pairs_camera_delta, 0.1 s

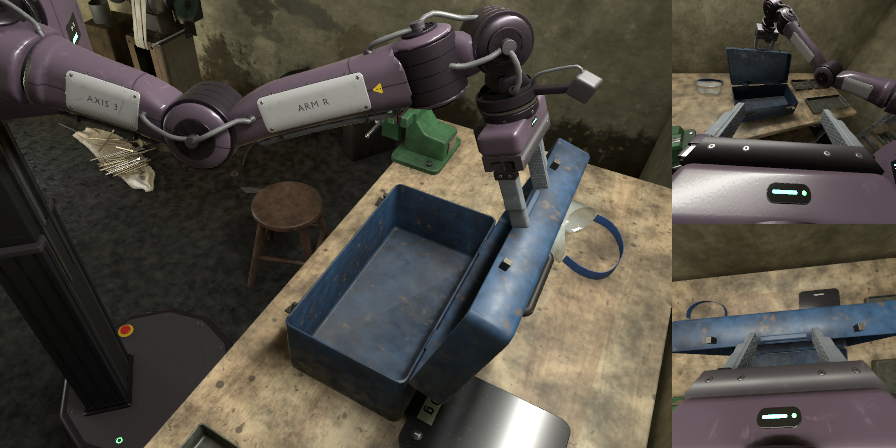R 249 -33 670, 36 81 46, -53 58 -62, 79. L -190 -452 892, 49 80 -34, -81 27 -51, 110. Camera 786, -1 -73 -69

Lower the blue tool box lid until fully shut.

R: position x=+1 y=+2 z=+2 rotation rx=-0.1 ry=-0.1 rz=-0.3 grip=-20 | L: position x=-1 y=+0 z=+0 rotation rx=+0.0 ry=+0.0 rz=-0.1
